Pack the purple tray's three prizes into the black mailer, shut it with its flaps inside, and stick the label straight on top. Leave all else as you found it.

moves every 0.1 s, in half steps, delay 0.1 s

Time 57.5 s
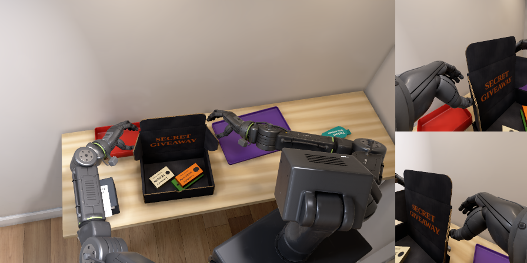C556 R523759436430572506464458583047t512509604i518569605m503570605r490570602l477572592e635733396 L458759424561573531493544411048t512491604i518430605m503430605r489430602l477429591e453735320

R470504460517490494500e478518501 L530508455512506505500e492524451
R488508443514496499500t501500501e496524484 L520512439509502504500
R503516429t502501501 L516520432
R511526427 L514530433
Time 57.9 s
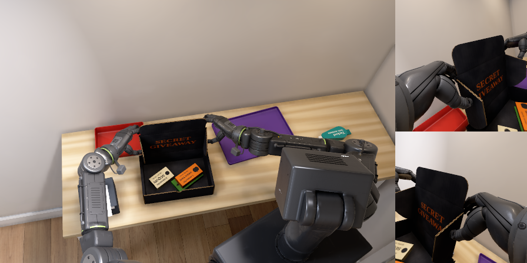C556 R517760430433574510456450575048t511508604i518569605m503570605r490570602l477572592e631736396 L464760419558574534486550415048t512491604i518430605m503430605r489430602l477429591e452739313

R512538433498500500500 L512540441495500497500t502500500
R511548444489500499500t503500500 L510550450486500495500
R509558452481500497500 L508558459476500494500i500501500
R508562457472500495500 L507562463469502493500
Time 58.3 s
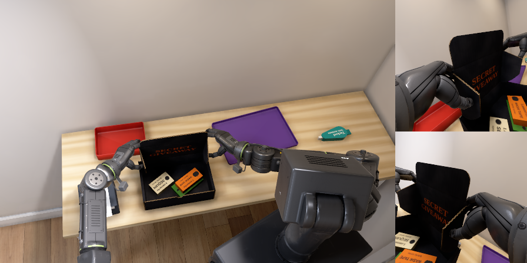C556 R519765419433574510456450575047t512509605i518569605m503570605r490570602l477572592e633741390 L466766408559574533487549414049t512491604i518429605m503430605r489430602l477429591e451743303

R510564458464500495500t502500500i500499501 L503560462463502493500
R513562460459500494500 L500558459461500493500i500502500
R516560463459500492500 L498554459461500493500t501499500
R514558466459500492500t501500500 L501554463461500493500i500503500
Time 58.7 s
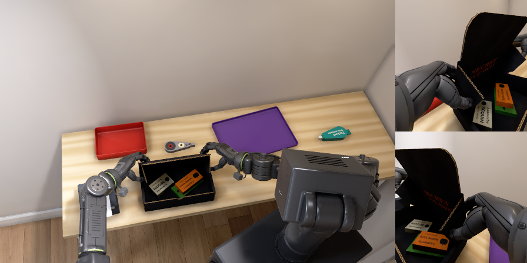C556 R520776412435576497455466583049t513509605i518571606m503570605r490570602l477572592e634742388 L467776402562576518488532406050t513492604i518429605m503430605r489430602l477429591e451743301

R512550474457500492500t500501500i499500500m500499500r500498500l500498500e497482521 L498548474457500494500
R511538485459500492500t500506500i500499500m500497500r500496500l500496500 L496536484460500496500m500502500
R514516497480500495500t500509500i500498500 L492516492481500498500i500499500
R516496504506500501500 L487496497507500502500r499504500
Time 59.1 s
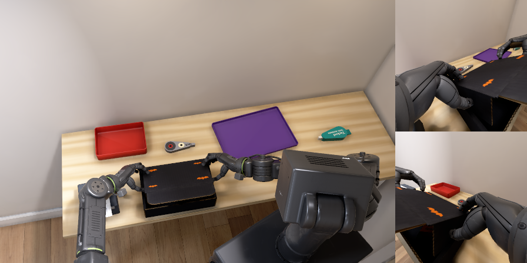C556 R522784407439576478454488588049t513510605i517570606m504572605r490568602l477570592e634740390 L467784397565576501489511401049t512492604i518432605m503429605r491427602l477429591e450741302

R521476509526500504500t500506499i500496499m499496500r500503500l500503500 L480476501526500504500m500502500r499504500
R528464514532500506500t500493500i500501500m499499500 L470464505532500506500r500501500
R542464520528500505500i500502500l500503500 L454464505528500505500t499500500m499502500
R551470524522500505500m500501500 L441468504522500505500r500499500e491488506
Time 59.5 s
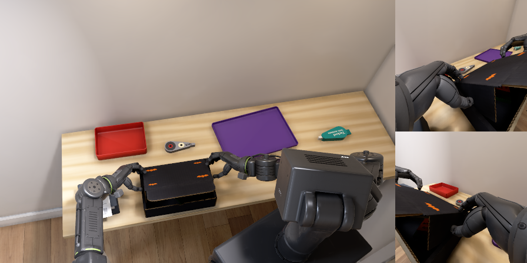C556 R526782409438577484454482587039t513516604i518567605m503568605r490569602l477571592e637739389 L464782397564577507489518402048t513491604i518431605m504431605r489431602l477429591e450741301

R544480518 L453478503513500503500m500499500
Rt500499500 L473488500
R509496502
R502500500502500500500
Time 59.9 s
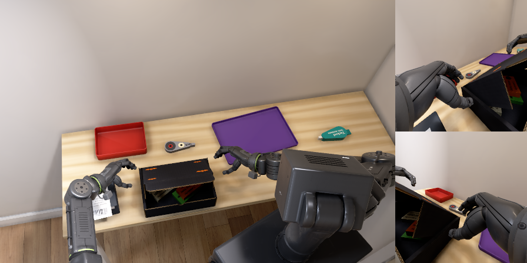C556 R532778412437577491454473585048t513509605i518569606m503569605r490570602l477572592e643734387 L456779398562577514488527404048t513491604i518431605m503431605r489430602l477429591e448740301

hold
hold
R501498498
hold
L502498500
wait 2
R485516539485500499500t500505500i500495500m500495500r500494500l500495500 L504482466513492501500t500495500i500505500m500506500r500505500l500506500
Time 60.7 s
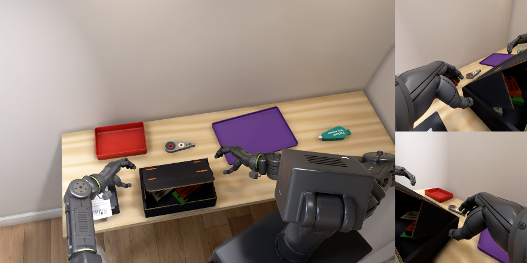C556 R533778412437577491454472585048t513509605i518569606m503569605r490570602l477572592e644734387 L456778398562577514488527405048t513491604i518431605m503430605r489430602l477429591e448740302

R470532579468502497500t500511500i500489500m500489500r500490500l500489500 L504466433525484502500m500510500
R455542610458502498500t500505500i500498500m500499500r500495500l500494500 L506454406534476504500t500495500i500505500m500505500r500505500l500506500
R447542612456502496500t500501500i500498500m500499500l500500499 L506450398538474505500t500496500i500505500m500505500r500505500l500505500
R433540589465502498500t500503500i500496500m500496500r500497500l500497500 L509450397538474505500t500496500i500505500r500505500
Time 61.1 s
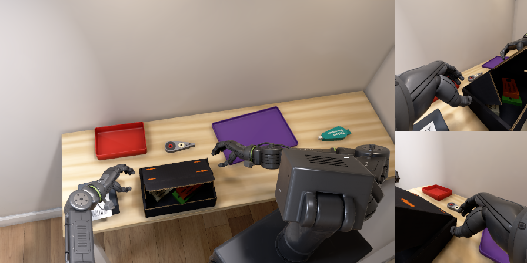C556 R529783422437576481454484588033t513516605i518562606m503562605r490562602l477563592e637733394 L456774391559576527494537407037t513486604i518435605m503438605r489435602l477435591e447741287

R418542559477502498500t500504500m500495500 L512450398538476503500t500496500
R399544523489502499500t500502500i500498500m500499500e387526534 L515450402538476503500
R392544498t500509498i500495498m500498499l500499500 L520450406538476503500t501492498i500505499m500503499
R417532488t500502500i500500499m500499500 L537452423537474507500t500499500i500501500m499500500e575514395
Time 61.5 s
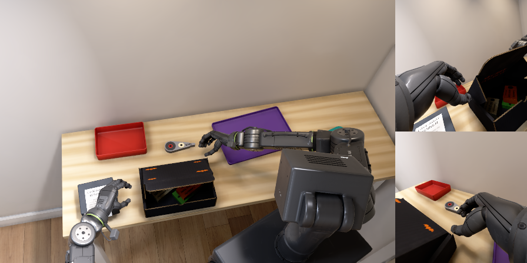C556 R516790433438572469455499589028t513518605i518559606m503560605r490559602l477561592e620732405 L457766375551569551506556417029t513482604i518440605m504440605r489440602l477438591e452741263

R454518489i500501500 L558452442533472510500i500499500m500499500
Ri500502501 L587450468531470515500
L608448488529470518500
L622450503527470518500
